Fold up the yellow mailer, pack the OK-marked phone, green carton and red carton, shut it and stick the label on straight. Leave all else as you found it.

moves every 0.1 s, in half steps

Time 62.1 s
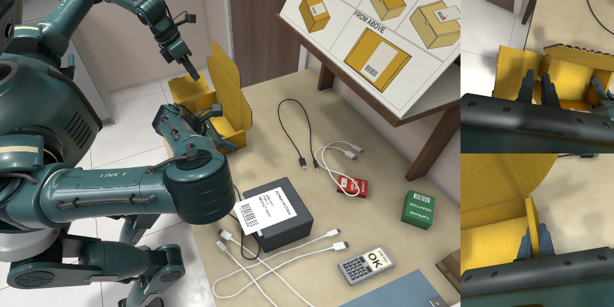C549 R489653387561574527541500409009e483584307 L464630441539592492539475411014e385580495

L485486551468502500500
L479502562468502495500
L470518567470502490500
L468528568472500487500
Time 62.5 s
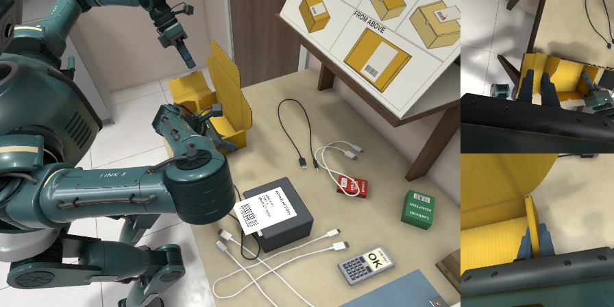C549 R489653387561574528541500409009e483584307 L459630454541586470537454419014e367588499

L473526558479500489500
L481518540486500492500
L492508518492500497500
hold
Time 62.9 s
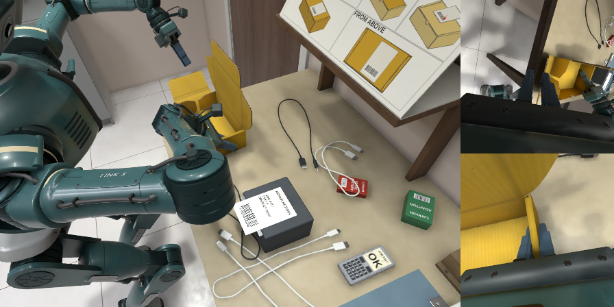C549 R489653387561575527541500409009e483584307 L455634463546579460534442426014e355594499

hold
hold
L498520501501500502504
L499538503501500502508
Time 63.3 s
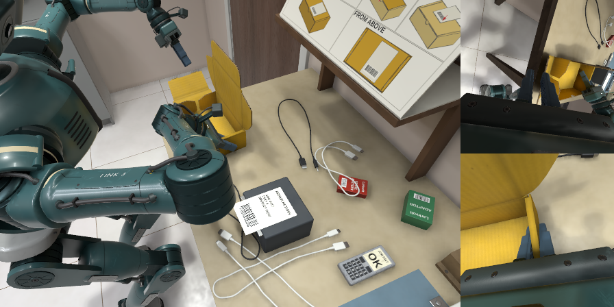C549 R489653387561574528541500409009e483584307 L455635463546579460534443426016e356594499

L497544503500500500500
L499538498500500500513
L510516477e515494501
L524490452500500500515e537486503
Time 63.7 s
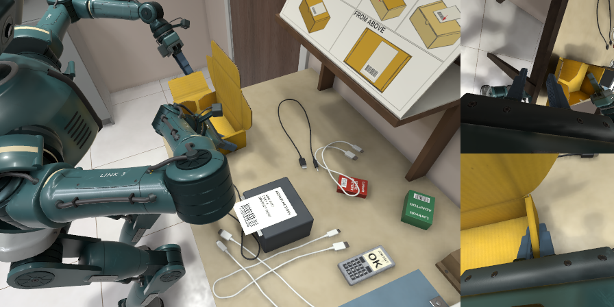C549 R489653387561574527541500409009e483584307 L455643461545579459534443426035e357594499

L529468442e539480502
L525460443500500500509e543482500
L528464444e545482500
L529474442
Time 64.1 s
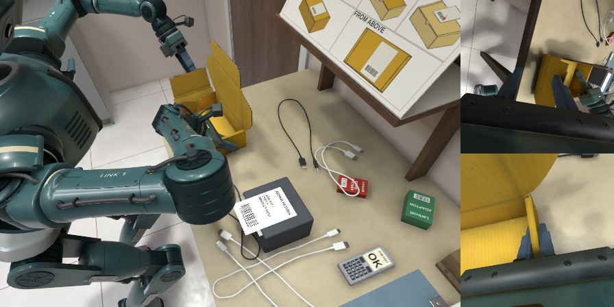C549 R489653387561575528542500409009e483584307 L461635449545579460534443426053e366590500

L531490436
L531504436
L528522440
L525536448
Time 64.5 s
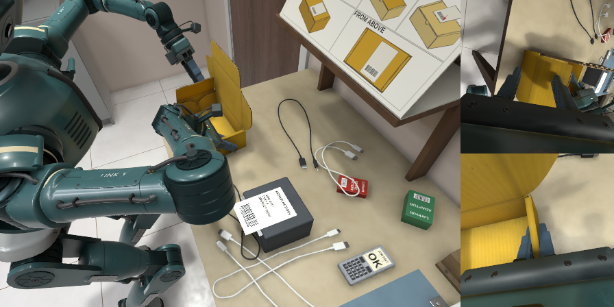C549 R489653387561574528542500409009e483584307 L468636435546579459534442426053e379588498

L519544460
L513544472504500499494
L507534484514496499500e532490490
L502522495528492500492
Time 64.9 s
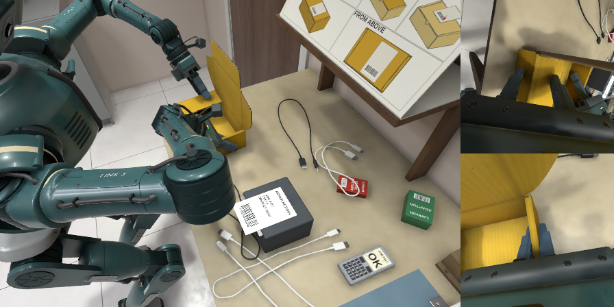C549 R489653387561574528542500409009e483584307 L470644429547580463535445424047e387588496

L499514503532492498500
L499514503533492498495
L499512503533492496496
L500512500535492495500
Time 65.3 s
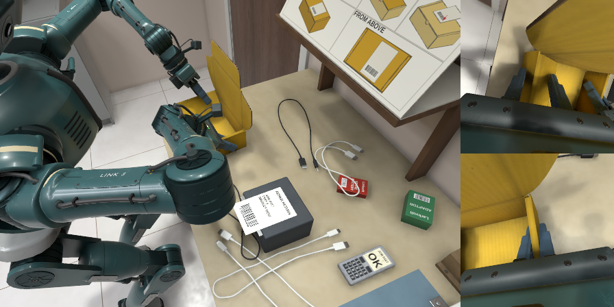C549 R489653387561574528542500409009e483584307 L470646429551585486538463415040e394584493

L501514502535494495500
L501512502534494493496
L499512503534496493500
L499514503534496493500e550490468
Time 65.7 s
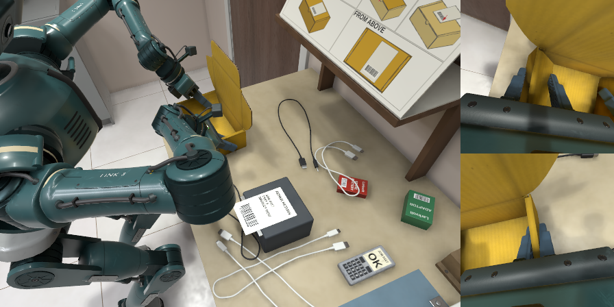C549 R489653387561574528541500409009e483584307 L470648429556583509540483410040e404582487

L497518503533496491500e552492463
L497518503531498490488
L496516506519498495500
L498516505508500499490
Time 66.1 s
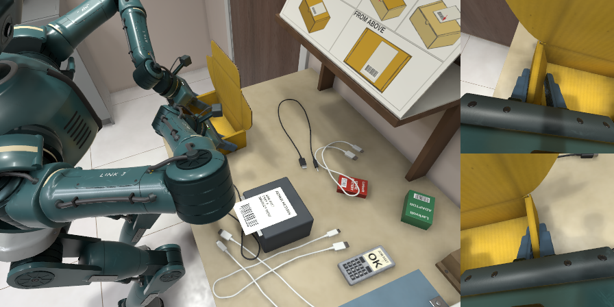C549 R489653387561574528541500409009e483584307 L470651429561575526542498409027e413581481

L497516508
L495518510499500503490
L494518511500498504490
L494520513
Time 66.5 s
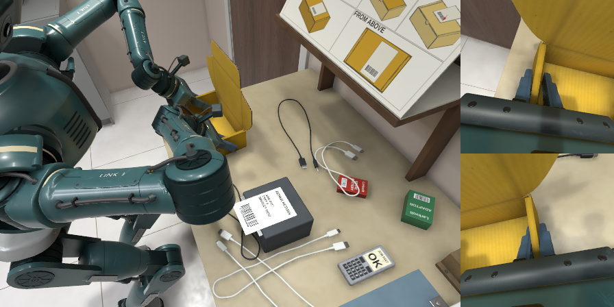C549 R489653387561574528541500409009e483584307 L469651430563574525541496409018e411582482

L495518510
L495518510505498507492
L497518510504498505492
L500514504501500504495
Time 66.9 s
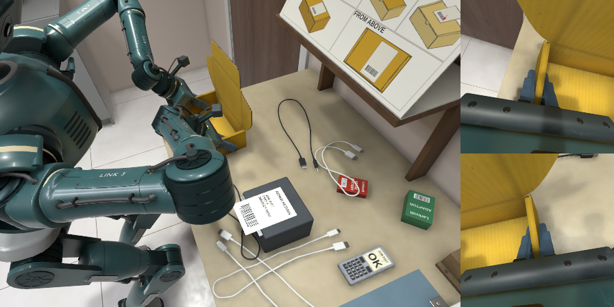C549 R489653387561574527541500409009e483584307 L469652431562574527541498409010e411582482

L500512504500500504495
L500512504500498504495
hold
hold
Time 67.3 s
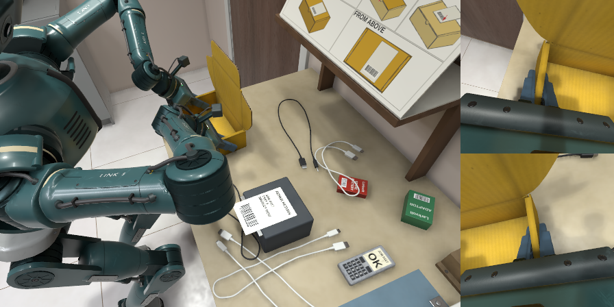C549 R489653387561574528541500409009e483584307 L469652431562574527541499409009e412582482

R501502502501500502507 L500512504499498503507
L501516504
L501520504502500499500
L501526504503500497507
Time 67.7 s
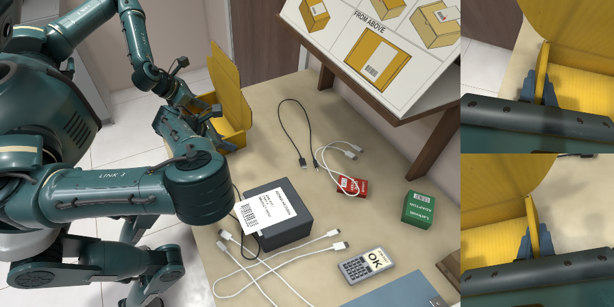C549 R489653387561574528541500409009e483584307 L469652431563573527541499409010e412582482

L502528506502498495500
L502530506
L502532506502498495500
hold
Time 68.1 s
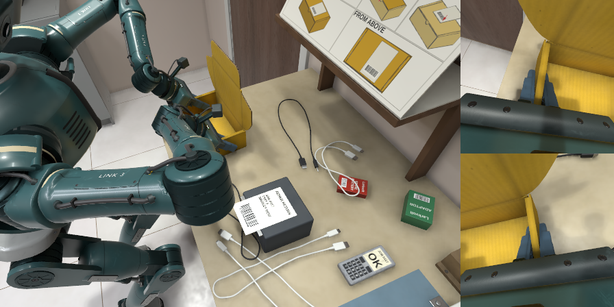C549 R489653387561574528541500409009e483584307 L469653431564572528541499409010e412583482

L502530506502500495514
L502530506505500496500
L504528509509498495500
L502526512516498496500e523512482
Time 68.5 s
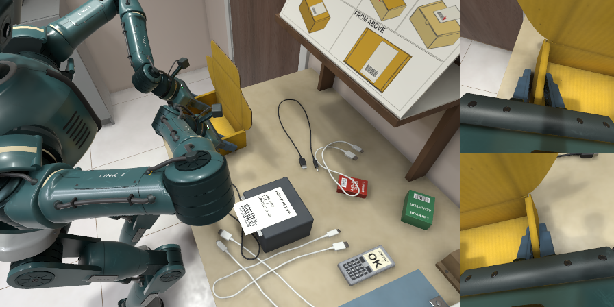C549 R489653387561574528541500409009e483584307 L469653431563572528541500409024e412583482

R501502502498500501515 L501526513521498498500e531506475
L501526513519498499500
L502526510516500498500
hold
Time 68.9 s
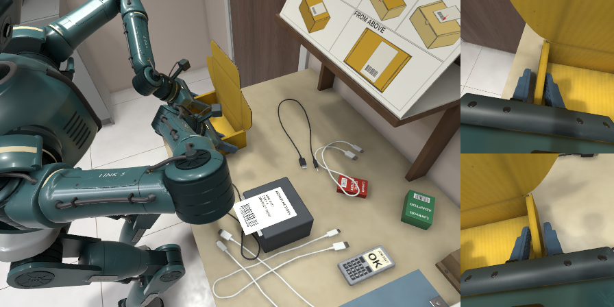C549 R489653387561575527541500409024e483584308 L469653432561571535540510409024e415581479

L503524507506498493500
R503500501 L504512505499498492500
L503498503493498492500
L503494503495498491500
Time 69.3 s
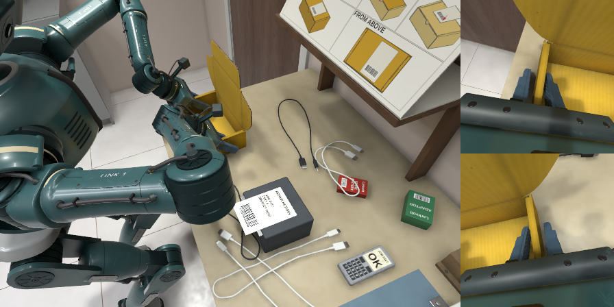C549 R489653387561575527541500409024e483584307 L469652432562572531541505409024e414582480

hold
hold
hold
R497488497501500502500 L497490497496500501500
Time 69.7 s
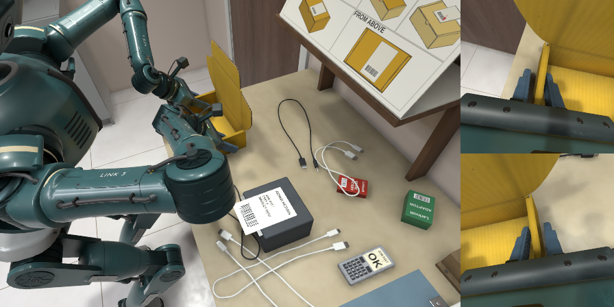C549 R489653387560575527541500409024e483584307 L469652432563571532541504409024e414582481

R491470493500500504508 L492476495491500505506
R480444488497500508500e489456483 L484450493488500509500e470464512
R472428483494500511500e484444481 L476432492486500514508e458452514
R462428480494500511500e483448479 L464428497485500521500e449454518
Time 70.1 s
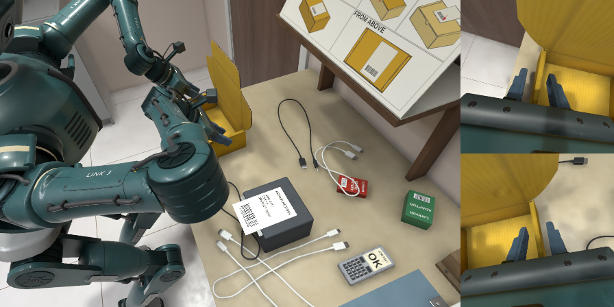C549 R484640384556579525541500409032e480576304 L465640431556579525541499409035e407575483

R460440481495500508500 L455438507486500525505
R470454484 L451462523488500524500
R482470486 L445482541490500523500
R492486490 L443488557494500517500
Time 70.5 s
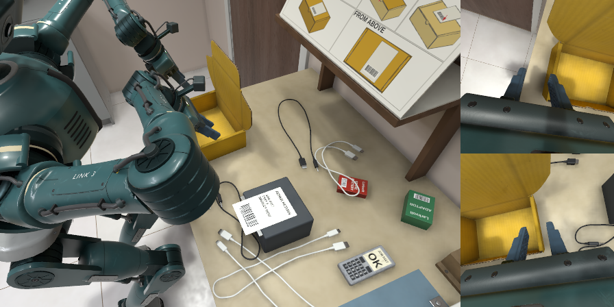C549 R479631380553581524542500409032e478569300 L454632438542589519541499409040e393572490

L442482565495500510500
L442474567
L448468561
L462472547e424514510
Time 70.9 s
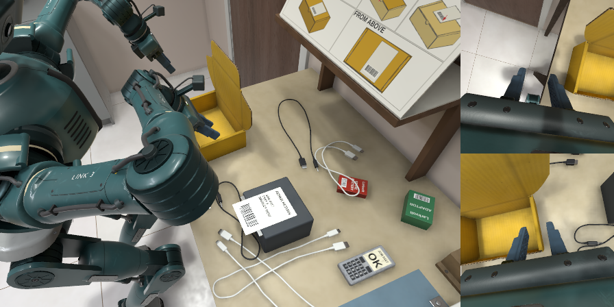C549 R479631380553581524542500409032e477569300 L442626451540590517541499409040e372577497

L476480531
L489492515
hold
hold
hold
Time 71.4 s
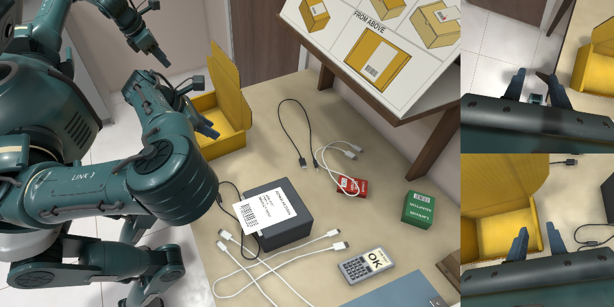C549 R479631380553581524541500409032e477569300 L440625454539590518542500409040e365578498

hold
L500500500
R498500501
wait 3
B500499501
B500494506
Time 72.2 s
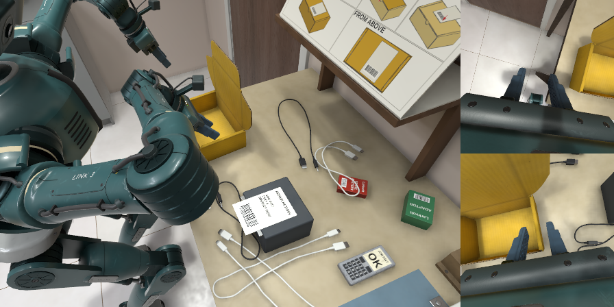C549 R479631380553581524542499409032e478569300 L440625454539590518542500409040e365578498

R500500500 B501487512
B503479518
R502500499 B504474523
B504470527
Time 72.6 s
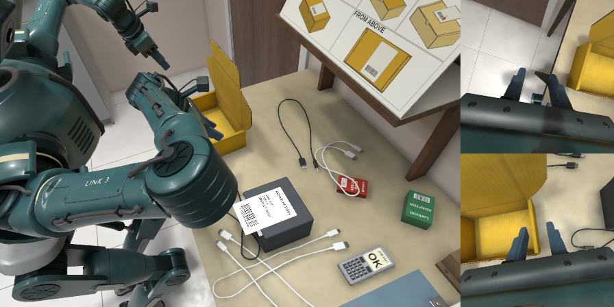C549 R482631379552581526546499411032e484569298 L440625451538590520546500411040e362578490

B504467529
B504467530
B505467530
B504468528
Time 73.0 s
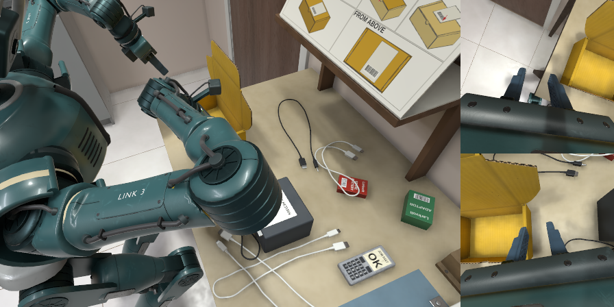C549 R487631376550581531554499416032e497569296 L439625444537590523554500416040e358578476

B504472525
B503477521
B502483516
B501489510
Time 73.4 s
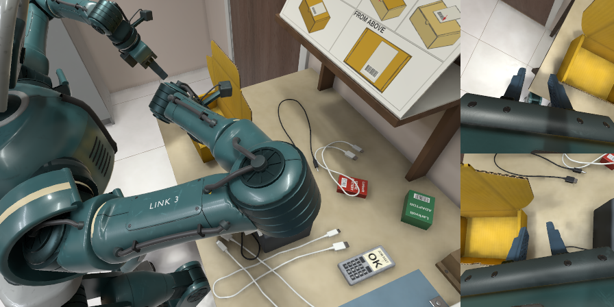C549 R492631374547581534559500419032e507569295 L439625438535590526559500420040e356578465

hold
hold
hold
hold
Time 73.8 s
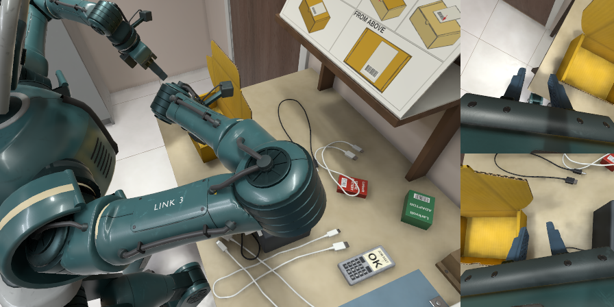C549 R492631374547581535560499420032e508569295 L439625438535590526560500420040e356578464

hold
R511502489499502503500
R524504478499502503510
R542508460498504505500
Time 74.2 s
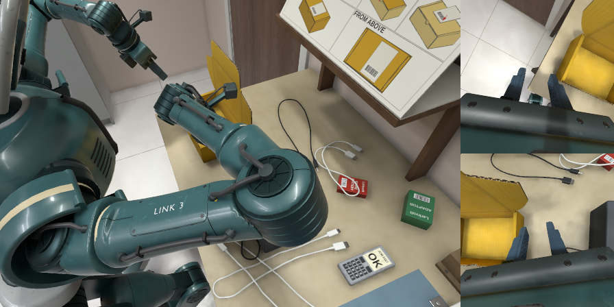C549 R494631372547582534559500419033e508570291 L439625438535590526560500420040e356578464

R556512446495508508519
R567512435494510511500
R573510429492512514511e483524406
R573506429491514516500e479520418
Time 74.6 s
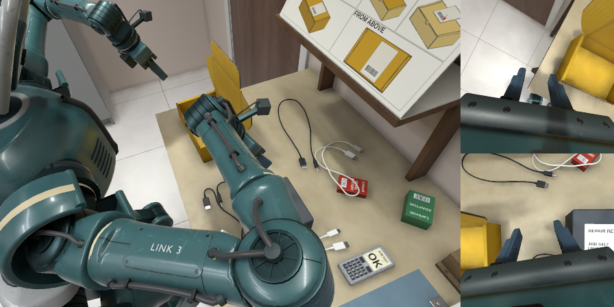C549 R508634358542587527553501415061e506576272 L439625438535590526560500420040e356578464

R573502429490518519511e479520429
R573504427490518519500e479520441
R572506425489516517500
R567508425492514514500
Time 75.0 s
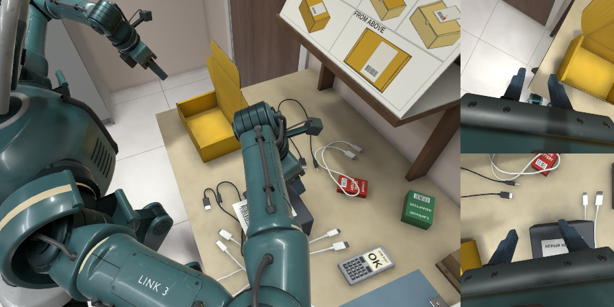C549 R523634342532593516542501409072e501581258 L439624438535590526560500420040e356578464

R565512423494510511500
R561516420495508508500
R561518419495508508500
R563520418497508508500
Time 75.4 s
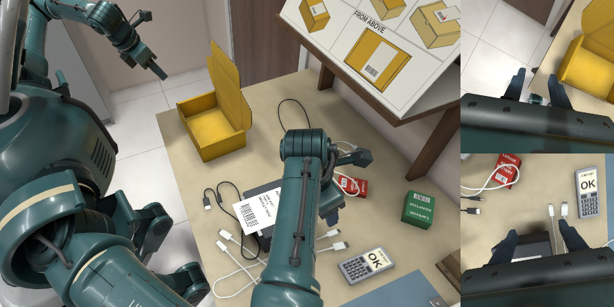C549 R536638325525596511536501407072e496587249 L439625438535590526560500420040e356578464

R561520420496506506500
R560520423496506506500e483508479
R556522429496506506500
R549526443495506504500
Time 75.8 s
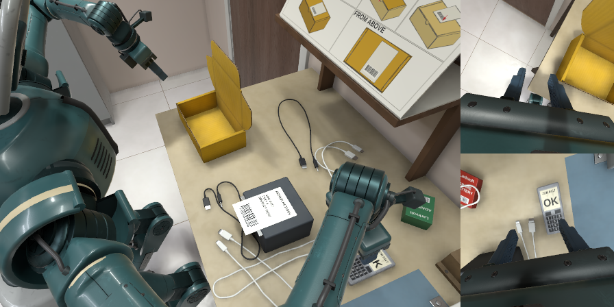C549 R549642308520598508532501405072e493589244 L439625438535590526560500420040e356579464

R536534460497504503500
R522532479
R510524494
R504512499
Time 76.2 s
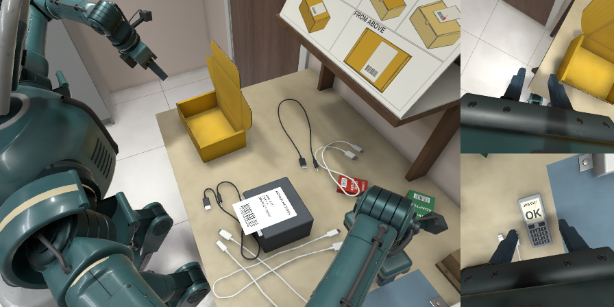C549 R555649303519598506530500405072e493591244 L439625438535590526560500420040e356579464

hold
R500500500
hold
R501504502500500500492
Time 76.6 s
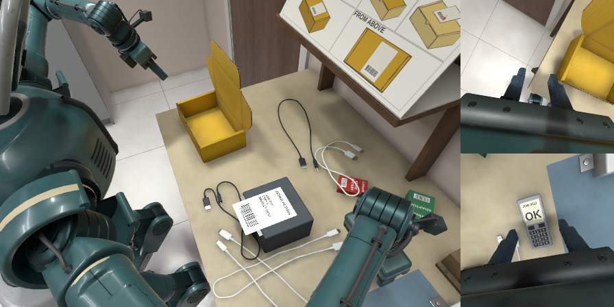C549 R555649303519598506530500405072e493591244 L439625438535590526560500420040e356579464

R503518503500496500500
R507534506500492500500
R507536506500492500500
R505528502
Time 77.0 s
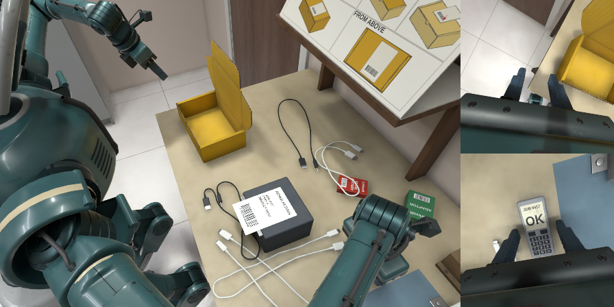C549 R556656304519598507535500406064e494592246 L439625438535590526560500420040e356579464

R504514499500500500500
hold
hold
R498500501500500500476
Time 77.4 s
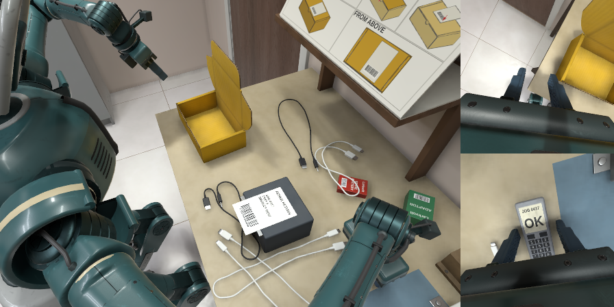C549 R556657304519598507534500406064e495592246 L439625438535590526560500420040e356579464

hold
R500500500
hold
hold
hold
R500500500500500500493
R500500500500500500504
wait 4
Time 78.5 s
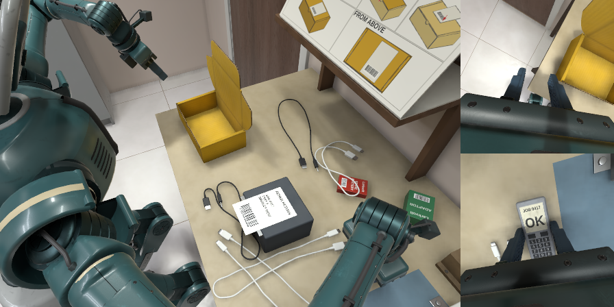C549 R556657304519598507534500406045e495592246 L439625438535590526560500420040e356579464

R496490501
R491478504
R473460513
R455446522500498500500
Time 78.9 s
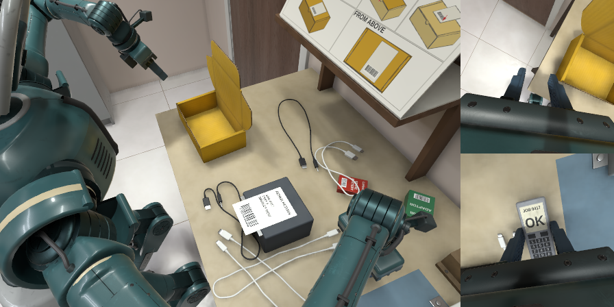C549 R552651306519598507535500406045e494592245 L439625438535590526560500420040e356579464

R436436529
R425434533
R419434535498498501500e493484494
R420436537498496501500e497478499
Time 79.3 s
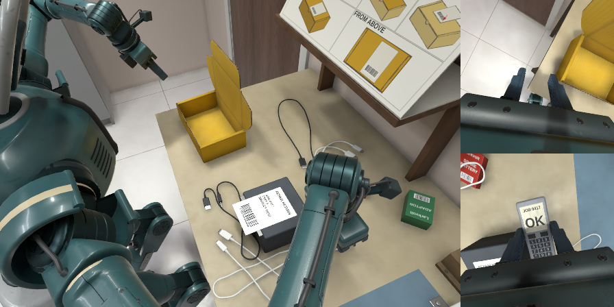C549 R536636313519598507536499407045e491590243 L439624438535590526560500420040e356578464

R422442543501496502500
R423452549
R426470563501498502500
R432486578
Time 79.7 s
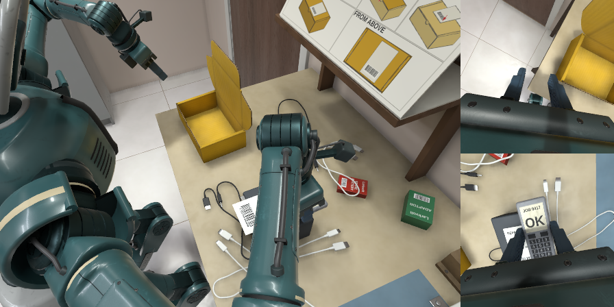C549 R520628325519598507538500407045e494585246 L439625438535590526560500420040e356578464

R434500585500498500500
R436504589500498500500e538458575
R438506590501496502500e533454586
R438506590
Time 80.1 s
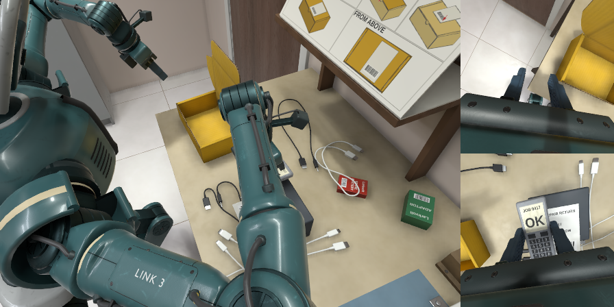C549 R507629344519598507539499408045e502576262 L439625438535590526560500420040e356578464

R437508591
R437508591
R438506590502498499500e511470607
R438506588e501472609
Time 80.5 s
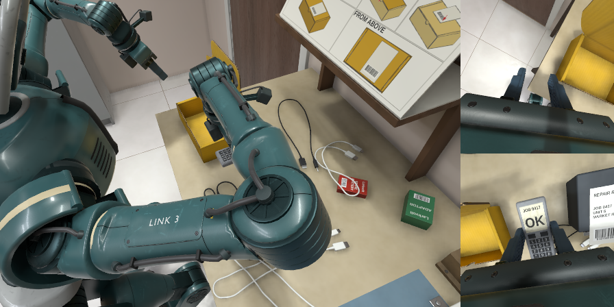C549 R494630363519598507540499408045e507569286 L439624438535590526560500420040e356578464

R438504588500498500500e495480609
R438506590501498502500e489486609
R441506591e482490608
R444506593502498499500e474494604
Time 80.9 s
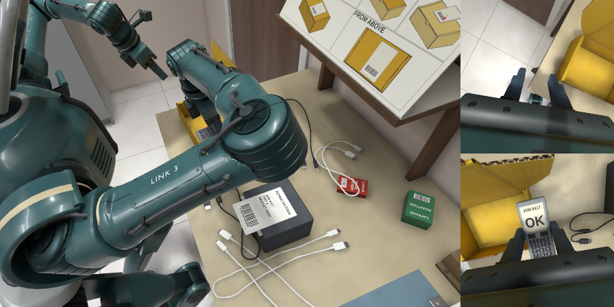C549 R481632383518598507541499409045e504565310 L439624438535590526560500420040e356578464

R451504596502498499500e466500601
R459502599e462506596
R464502602e457510594
R470504600e454514586
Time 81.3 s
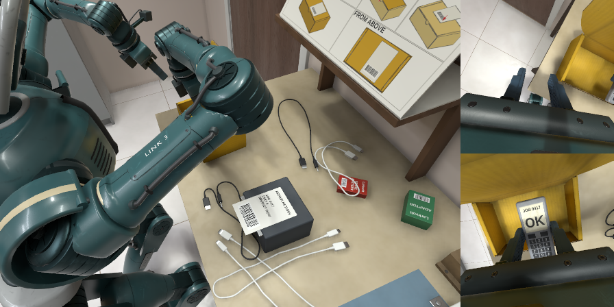C549 R472632405518598507541499409045e496566332 L439624438535590526560500420040e356578464

R475512585e459520572
R485522566e468524555
R495524538e482518531
R502522516
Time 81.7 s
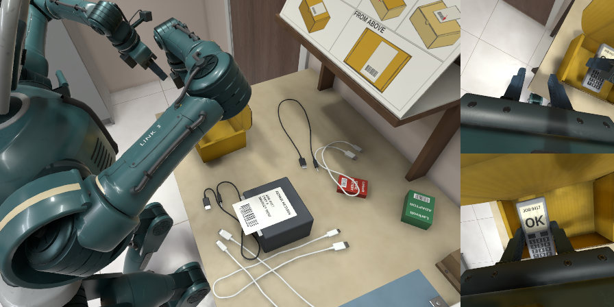C549 R469637417518598508541499409045e489571344 L439625438535590526560500420040e356578464

R504512505
hold
hold
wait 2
R505530502
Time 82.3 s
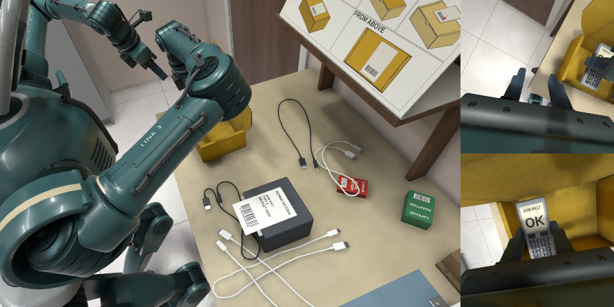C549 R469638417519598508541500409045e489571345 L439625438535590526560500420040e356578464

R508560503
R506574504
R503566503
R503552501e501524508
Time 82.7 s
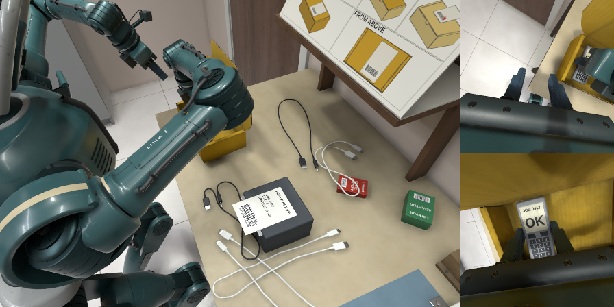C549 R471652417518598508541499409045e490579347 L439625438535590526560500420040e356578464

R500530500500500500512e499506503
R500514500e499504503
hold
hold
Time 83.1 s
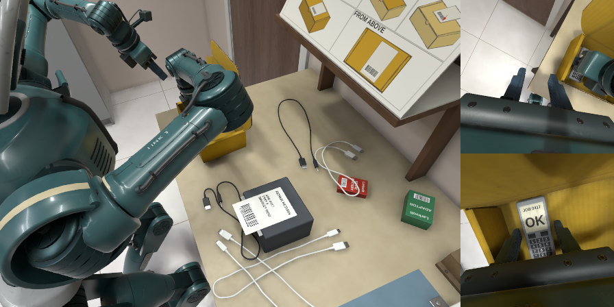C549 R471656418519598508541499409057e490581348 L439625438535590526560500420040e356578464

hold
hold
R499490498
R499474498
R497450499
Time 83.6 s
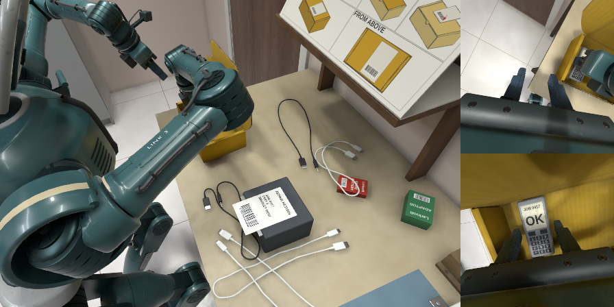C549 R471652417518598508541499409057e490579347 L439625438535590526560500420040e356578464

R497432497
R502426484500498500500
R514432469502496499500e515456462
R531458447501494497500e531464441
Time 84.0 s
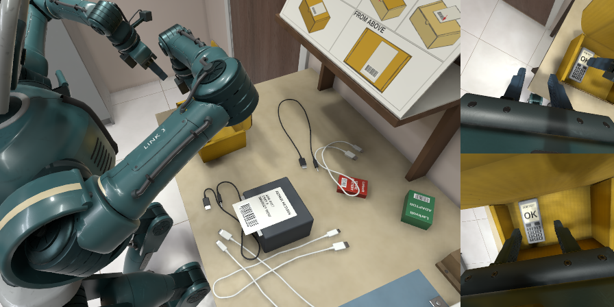C549 R472638413519598509543500410057e492571342 L439625438535590526560500420040e356578464

R545484429501492497505e544478425
R555498414503492497500
R559504409503490497500
R557506409501490497500
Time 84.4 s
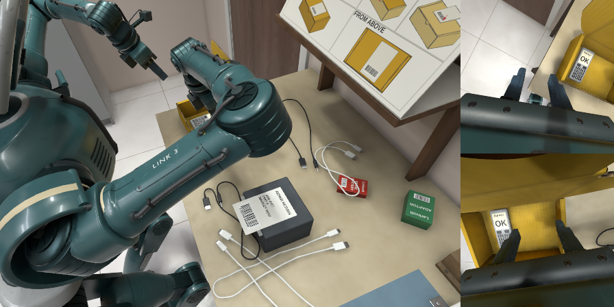C549 R484637394520597513550501413062e502569323 L439625438535590526560500420040e356578464

R560506410501490497505e534502393
R560504412503488497500e525504392
R563500418504486494503e519510388
R564494428506480493500e511514389
